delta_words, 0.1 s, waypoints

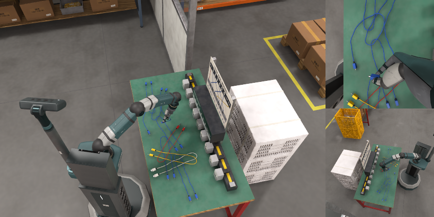R -25 1751 1204, -48 55 -68, 17 82 54, 2, tips 16 33 124, 16 56 126, 7 45 63. Base. Camera 1874, -2 80 60, 100 2 0

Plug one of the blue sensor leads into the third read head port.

R right 15 up 5 away 1 tipnear 1 cw 21 tipright 9 close 2t505533484i507467482m500500500 B500500500
